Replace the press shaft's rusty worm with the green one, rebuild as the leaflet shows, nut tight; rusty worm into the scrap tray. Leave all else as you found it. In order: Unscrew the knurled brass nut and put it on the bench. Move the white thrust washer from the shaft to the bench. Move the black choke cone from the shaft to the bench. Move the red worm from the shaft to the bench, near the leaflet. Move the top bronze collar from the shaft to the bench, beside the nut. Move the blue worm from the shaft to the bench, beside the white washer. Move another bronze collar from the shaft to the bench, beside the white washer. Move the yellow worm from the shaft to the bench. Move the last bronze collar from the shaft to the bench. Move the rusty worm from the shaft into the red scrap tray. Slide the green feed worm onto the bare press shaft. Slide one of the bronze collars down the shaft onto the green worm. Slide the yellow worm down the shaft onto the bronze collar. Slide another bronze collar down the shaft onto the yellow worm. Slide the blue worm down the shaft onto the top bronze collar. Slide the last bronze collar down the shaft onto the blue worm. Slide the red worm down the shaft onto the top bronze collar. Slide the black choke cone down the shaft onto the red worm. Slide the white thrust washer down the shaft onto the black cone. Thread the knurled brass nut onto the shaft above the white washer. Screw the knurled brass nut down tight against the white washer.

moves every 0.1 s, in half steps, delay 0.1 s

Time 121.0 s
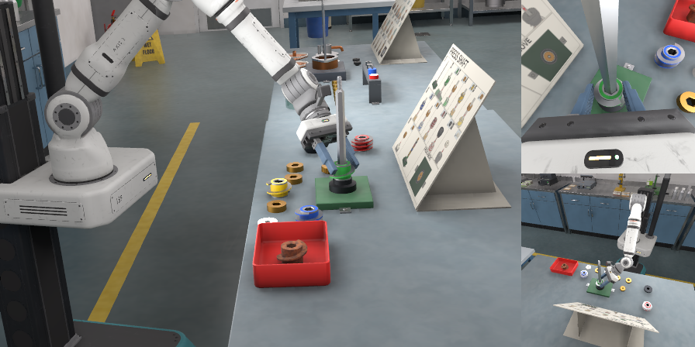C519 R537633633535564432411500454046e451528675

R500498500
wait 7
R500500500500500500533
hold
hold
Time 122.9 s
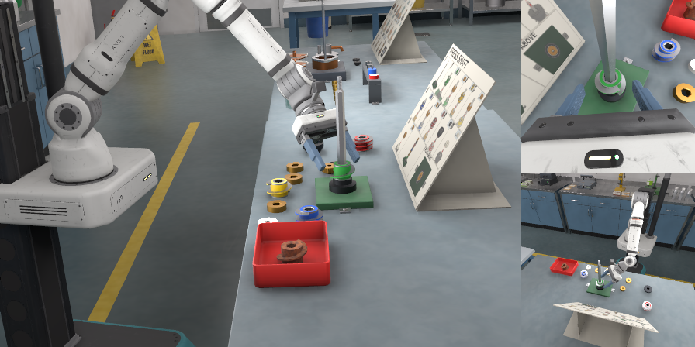C519 R534631639535564432411500454079e449526677

R439482570
R427492562500498502500
R420500556500496502500
R422510549
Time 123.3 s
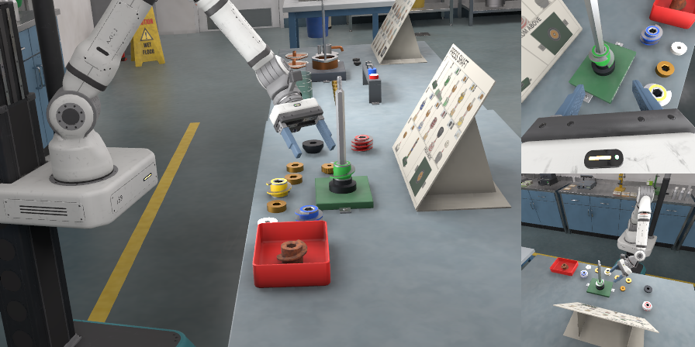C519 R521628653536564433412500453079e440520684

R444528534500498500500
R467542519
R487532507
hold
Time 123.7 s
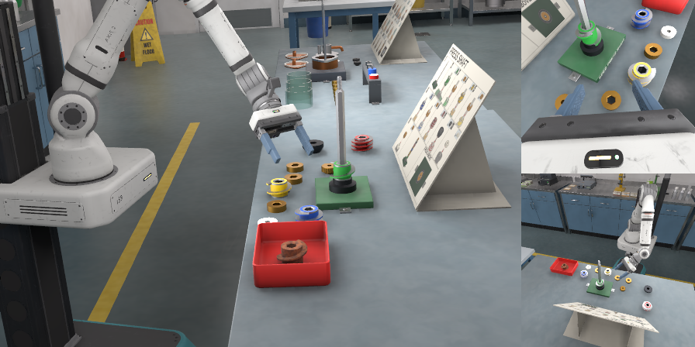C519 R510634659537564433412500452079e437518688

hold
hold
R500500500
R500500500500500500481
R500514500
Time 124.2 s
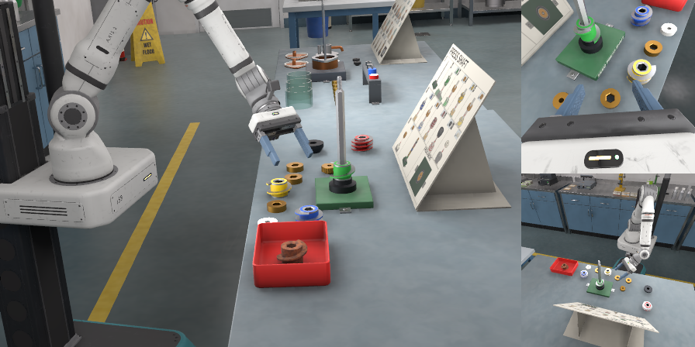C519 R510634659537564433412500452079e437518688

R500536500
R500552500
R500556500
R500542500
